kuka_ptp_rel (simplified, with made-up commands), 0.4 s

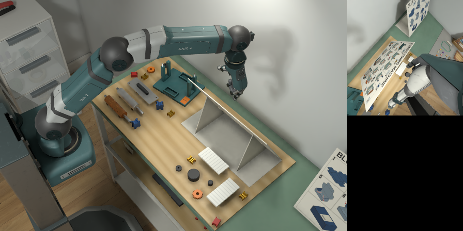R joints 21 38 60 82 69, 630 -178 423, -1 60 -80, 0 -80 -60, 72, tips 15 -12 123, 15 105 124, 6 44 79. Torso joints 806. Base. Camera -35 -896 1467, 32 53 -78, 84 -55 -2

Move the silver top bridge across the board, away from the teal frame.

PTP_REL {A1 -0.43, A2 -1.08, A3 1.81, A4 -1.30, A5 -0.57}
GRIP(67.1)
SET_thumb({thumb_x 0.1, thumb_y 5.3, thumb_z 1.0})
SET_index({index_x -0.4, index_y -8.6, index_z 0.7})
SET_middle({middle_x -0.1, middle_y 0.5, middle_z -3.3})
